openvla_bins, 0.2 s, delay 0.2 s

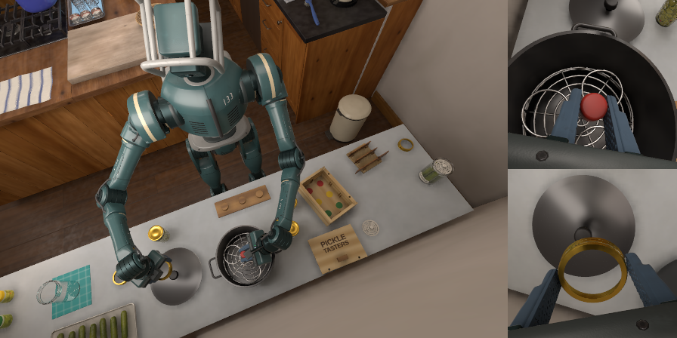R -343 372 881, 6 42 91, 55 -77 32, 72. L -38 322 893, -59 49 65, -27 -87 41, 25. Base. Camera 1130, -7 -42 -90

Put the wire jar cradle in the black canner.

128 128 128 128 128 128 140 129 133 139 128 128 128 31 128 128 128
